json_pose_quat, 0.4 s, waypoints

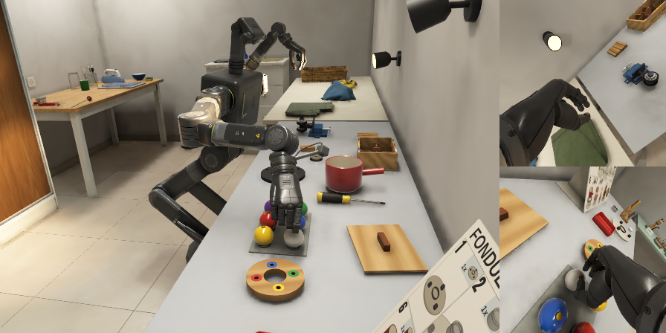R 521 -696 837, 0 0 -100, 40 -92 0, 9, tips 17 29 106, 18 64 108, 6 43 74, -10 40 66, -21 39 59. L 175 519 1082, 0 0 -100, -100 0 0, 8, tips 15 -35 124, 24 -58 126, 6 -58 125, -10 -40 66, -21 -39 60. Base. Camera 766 -1478 1316, -39 85 -35, 92 39 -5
{"right": {"position": [0.521, -0.696, 0.837], "rotation": [0.001, -0.979, -0.202, -0.002], "gripper": 0.009, "thumb": [0.017, 0.029, 0.106], "index": [0.018, 0.064, 0.108], "middle": [0.006, 0.043, 0.074], "ring": [-0.010, 0.040, 0.066], "little": [-0.021, 0.039, 0.059]}, "left": {"position": [0.175, 0.519, 1.082], "rotation": [0.001, -0.707, 0.708, -0.001], "gripper": 0.008, "thumb": [0.015, -0.035, 0.124], "index": [0.024, -0.058, 0.126], "middle": [0.006, -0.058, 0.125], "ring": [-0.010, -0.040, 0.066], "little": [-0.021, -0.039, 0.060]}, "base": [0.000, 0.000, 0.000]}

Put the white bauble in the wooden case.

{"right": {"position": [0.521, -0.695, 0.833], "rotation": [0.001, -0.979, -0.202, -0.001], "gripper": 0.004, "thumb": [0.017, 0.034, 0.106], "index": [0.019, 0.059, 0.108]}}
